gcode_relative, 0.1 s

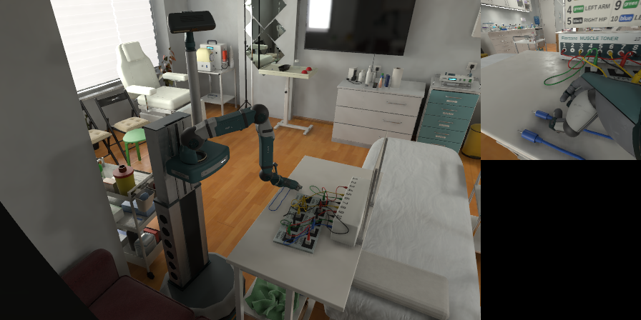R 405 439 869, -7 67 -74, 99 10 0, 9, tips 17 29 106, 18 64 108, 7 43 74. Base. Camera 1026 -962 1915, -51 71 -49, 82 57 -3

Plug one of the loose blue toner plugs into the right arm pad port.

G91 G1 X-2.6 Y3.8 Z-0.8 A-0.6 B0.0 C0.7 S9.7
